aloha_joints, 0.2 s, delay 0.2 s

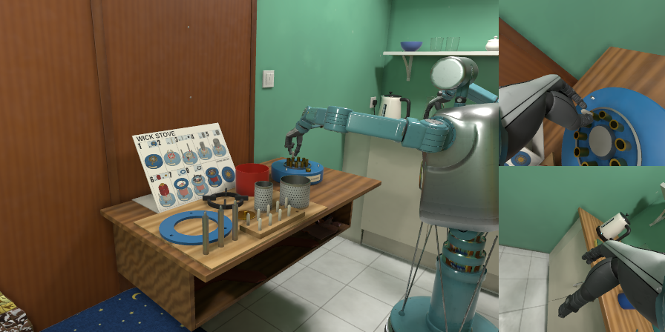R joints 114 97 -71 115 75 -91 42, 424 -521 249, 0 0 -100, 88 -48 0, 96, tips 15 -12 123, 21 106 124, 4 106 125. L joints 111 34 -105 70 74 -54 45, 714 240 116, 2 0 -100, -100 -2 -2, 6, tips 15 -31 124, 16 -62 125, 6 -44 74. Torso joints 207. Base. Camera -422 1443 538, 74 -61 -29, -63 -78 2
[1.943, 0.594, -1.826, 1.222, 1.289, -0.941, 0.793, 0.07, 0.015, -0.031, 0.124, 0.016, -0.062, 0.125, 0.006, -0.044, 0.074, 1.981, 1.700, -1.240, 2.007, 1.312, -1.583, 0.735, 1.00, 0.015, -0.012, 0.123, 0.021, 0.106, 0.124, 0.004, 0.106, 0.125, 0.207, 0.000, 0.000, 0.000]

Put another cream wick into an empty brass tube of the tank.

[2.013, 0.624, -1.792, 1.257, 1.313, -1.036, 0.795, 0.11, 0.015, -0.028, 0.124, 0.015, -0.065, 0.125, 0.006, -0.044, 0.074, 1.981, 1.700, -1.240, 2.008, 1.312, -1.583, 0.735, 1.00, 0.015, -0.012, 0.123, 0.021, 0.106, 0.124, 0.004, 0.106, 0.125, 0.207, 0.000, 0.000, 0.000]
